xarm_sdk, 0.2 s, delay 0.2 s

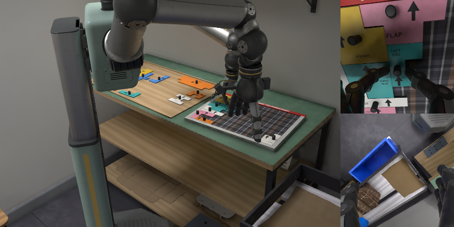R 382 -501 339, 0 0 -100, 0 100 0, 126, tips 0 -75 145, 23 74 147, 0 74 147, -23 74 147. L 583 177 38, -1 3 -100, 50 -87 -4, 25, tips 0 22 145, 23 -100 131, 0 -21 147, -23 -98 133. Base. Camera 13 -1349 873, 15 86 -48, 98 -20 -5
right.set_servo_cartesian([382.5, -500.7, 338.7, 179.9, -0.1, 180.0])
right.set_gripper_position(850)
right.move_thumb(0.0, -75.3, 145.1)
right.move_index(23.0, 73.7, 146.7)
right.move_middle(0.0, 73.7, 146.7)
right.move_ring(-23.0, 73.7, 146.7)
left.set_servo_cartesian([583.2, 176.7, 38.3, -178.0, -0.2, 29.8])
left.set_gripper_position(169)
left.move_thumb(0.0, 22.3, 144.5)
left.move_index(23.0, -100.2, 131.2)
left.move_middle(0.0, -20.5, 146.6)
left.move_ring(-23.0, -97.5, 133.1)
base.move(0.0, 0.0, 0.0)

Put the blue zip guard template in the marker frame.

right.set_servo_cartesian([382.4, -500.8, 338.7, 180.0, -0.1, 180.0])
right.move_index(23.0, 73.6, 146.8)
right.move_middle(0.0, 73.6, 146.8)
right.move_ring(-23.0, 73.6, 146.8)
left.set_servo_cartesian([577.4, 185.6, 71.5, -178.0, 0.3, 31.2])
left.set_gripper_position(174)
left.move_thumb(0.0, 23.2, 144.4)
left.move_index(23.0, -101.9, 129.4)
left.move_middle(0.0, -21.2, 146.5)
left.move_ring(-23.0, -102.7, 129.5)
base.move(-0.1, 0.1, 0.0)
